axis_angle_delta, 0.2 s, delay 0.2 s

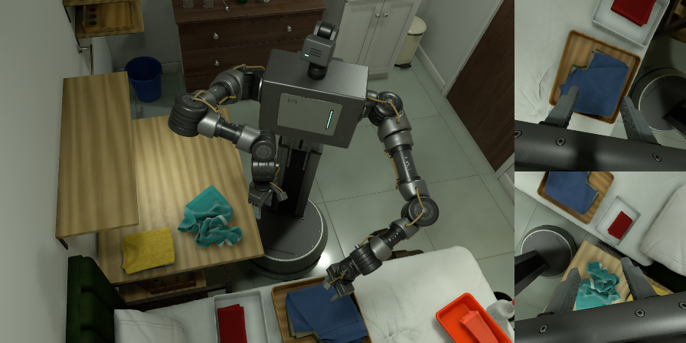R 468 -87 1206, 15 9 -98, 93 -35 12, 58. L 589 215 922, 11 -17 -98, -84 -54 0, 58. Base. Camera 1154 -19 2429, -56 -8 -82, -21 98 5

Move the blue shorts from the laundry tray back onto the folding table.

right position: -0.1 0.2 0.1; rotation: -0.93 -0.36 -0.02 0.1
left position: -0.1 0.2 0.0; rotation: -0.62 -0.78 0.13 0.1
base: 0.6 0.0 -4.6
